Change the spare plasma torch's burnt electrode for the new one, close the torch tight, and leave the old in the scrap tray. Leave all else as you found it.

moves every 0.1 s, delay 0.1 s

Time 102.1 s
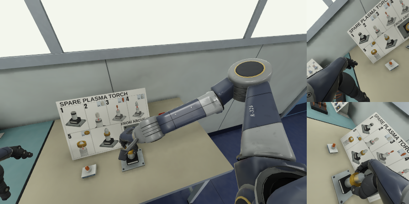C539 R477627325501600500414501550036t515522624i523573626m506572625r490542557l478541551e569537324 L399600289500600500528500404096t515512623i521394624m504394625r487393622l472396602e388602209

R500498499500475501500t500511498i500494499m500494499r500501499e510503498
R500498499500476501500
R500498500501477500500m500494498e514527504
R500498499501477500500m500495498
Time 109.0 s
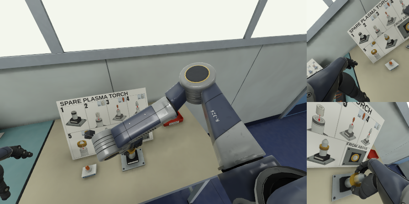C539 R477626325500600500514500599035t515522624i524573625m506572625r491540560l479540555e540541327 L400600289500600500528500404096t515512623i521394624m504394625r487393622l472396602e388601210

R501498500501450501500r500501497l500501498e546486498
R501499499500451501500
R501499499500453501500e550503496
R501498500500459501500r499501499l500501499
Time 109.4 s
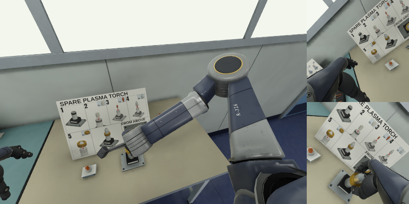C539 R477626325501600500436501577035t515522624i524573625m506572625r491541557l479541552e561538326 L399600289500600500528500404096t515512623i521394624m504394625r487393622l472396602e388601210

R501498499500466501500
R500499499500469501500e517496494
R500499499500472501500t500515497i499491498r500501499l500501499e516504497
R501498500500475501500e515511500
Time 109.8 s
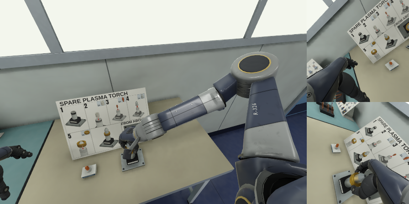C539 R478626325501600500409501542035t516522624i524573626m506572625r490542557l478541552e570537323 L399600289500600500528500404096t515512623i521394624m504394625r487393622l472396602e388601210

R500498500500476500500e515521503
R500498500500475500500e517539505
R501498500501472501500e520558504
R501498500501468501500e513568503
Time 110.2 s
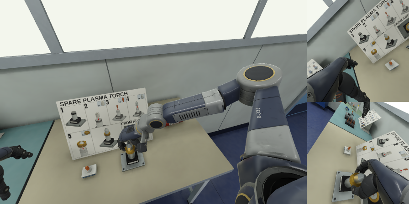C539 R477626325500600500400500500035t516522624i524573625m506571625r490542556l478542551e578553325 L399600289500600500528500404096t515512623i521394624m504394625r487393622l472396602e388601210

R501498500500465500500e499564502
R501499499500459500500
R501499499501453500500
R501499499501450500500t499515496r500501500e460509510
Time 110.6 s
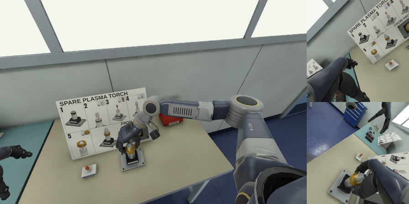C539 R477626325500600500413500451035t516522624i524573625m506572625r490542556l478542551e572573327 L399600289500600500528500404096t515512623i521394624m504394625r487393622l472396602e388601210

R501499499500450500500
R501499499500465500500
R501499499500485500500
hold
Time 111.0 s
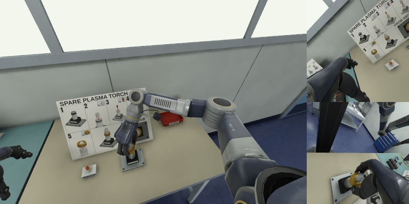C539 R477626325500600499456499410035t514522624i524573625m506572625r490543556l478542551e559574329 L400600289500600500528500404096t515512623i521394624m504394625r487393622l472396602e388601210

hold
R501500499t501514497i499492498m500493498
Rt500506499i499497499m500497499
Rt500499500i500501500m500501500
